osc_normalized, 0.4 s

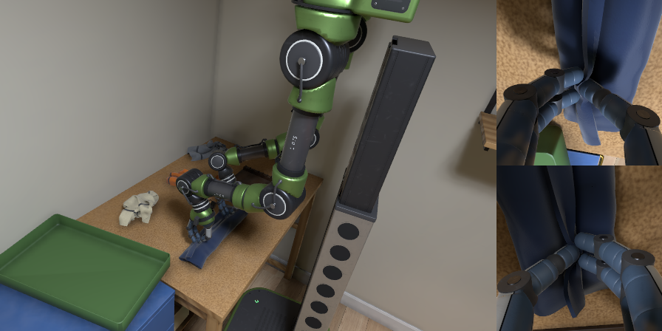R 339 -45 41, 2 0 -100, 99 -14 2, 0, tips 0 -9 146, 12 5 147, -12 6 147. L 361 164 61, 12 -2 -99, -98 14 -13, 0, tips 0 8 146, 12 -5 147, -12 -6 147. Base. Camera -36 956 939, 25 -81 -52, -92 -37 13

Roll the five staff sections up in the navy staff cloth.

[-0.084, 0.009, 0.008, -0.007, -0.008, -0.001, 1.00, 0.000, 0.000, 0.000, 0.000, 0.000, 0.000, 0.000, 0.000, 0.000, -0.033, 0.005, 0.008, -0.005, -0.010, 0.000, 1.00, 0.000, 0.000, 0.000, 0.000, 0.000, 0.000, 0.000, 0.000, 0.000, 0.000, 0.000, 0.000]
